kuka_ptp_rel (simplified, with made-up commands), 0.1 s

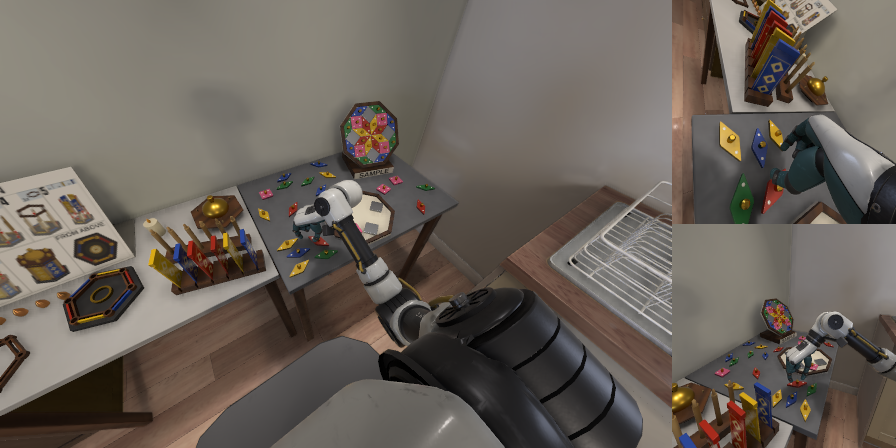R joints 16 15 110 40 -90 -31, 485 -220 850, 2 2 -100, 72 69 3, 17, tips 15 24 125, 15 70 125, 7 43 74, -10 40 66, -21 39 60. Torso joints 337. Base. Camera 78 -47 1433, 53 -37 -76, -55 -84 2

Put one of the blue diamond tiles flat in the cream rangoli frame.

PTP_REL {A1 -0.08, A2 -1.97, A3 -1.30, A4 -1.35, A5 0.38, A6 -2.12}
GRIP(17.6)
